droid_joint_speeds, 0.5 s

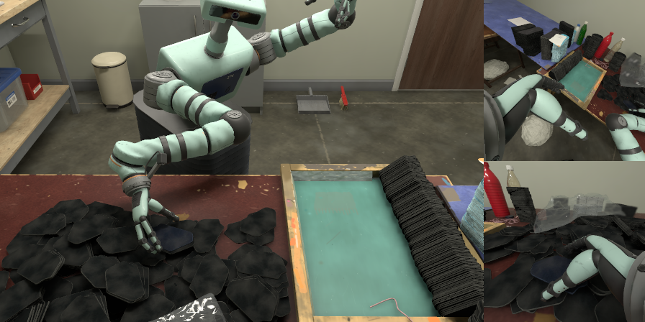R joints 117 14 105 121 8 -113 2, 569 -508 35, 64 30 -71, 50 -86 8, 81, tips 13 -10 103, 18 89 104, 3 89 105. L joints 133 67 -35 93 -117 122 -118, 508 97 382, -11 -79 -61, -92 -14 36, 81, tips 13 10 103, 18 -89 104, 3 -89 105. Torso joints 38. Camera 1084 -772 679, -56 55 -62, 70 71 0

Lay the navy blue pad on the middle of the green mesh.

[0.09, 0.04, -0.12, -0.03, -0.12, -0.04, 0.07, 0.27, 0.000, 0.028, 0.002, 0.000, -0.023, 0.002, 0.000, -0.020, 0.000, 0.00, 0.00, 0.00, 0.00, 0.00, 0.00, 0.00, 0.00, 0.000, 0.000, 0.000, 0.000, 0.000, 0.000, 0.000, 0.000, 0.000, 0.000]
